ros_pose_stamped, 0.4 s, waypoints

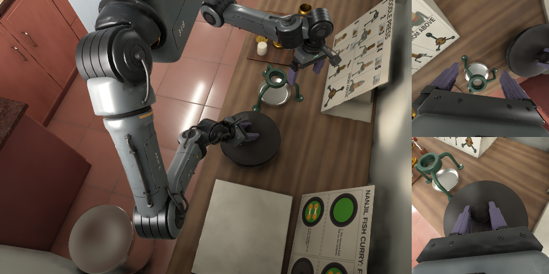R 250 -47 142, 51 49 -71, 69 -72 1, 40. L 390 156 242, 0 -12 -99, -72 -69 8, 94. Base. Camera 337 -529 1120, -22 39 -90, 95 28 -11
right_pose: {position: {x: 0.2504, y: -0.0471, z: 0.1422}, orientation: {x: -0.857, y: -0.346, z: -0.355, w: 0.140}}
right_gripper: {position: 0.0396}
left_pose: {position: {x: 0.3898, y: 0.1564, z: 0.2423}, orientation: {x: 0.918, y: -0.392, z: 0.022, w: 0.054}}
left_gripper: {position: 0.0940}
base: {forward: 0.0000, left: 0.0000, turn_left: 0.000}

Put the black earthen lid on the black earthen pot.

right_pose: {position: {x: 0.2485, y: -0.0476, z: 0.1412}, orientation: {x: -0.857, y: -0.346, z: -0.354, w: 0.140}}
right_gripper: {position: 0.0281}
left_pose: {position: {x: 0.3903, y: 0.1563, z: 0.2425}, orientation: {x: 0.918, y: -0.392, z: 0.022, w: 0.054}}
base: {forward: -0.0002, left: 0.0000, turn_left: 0.000}
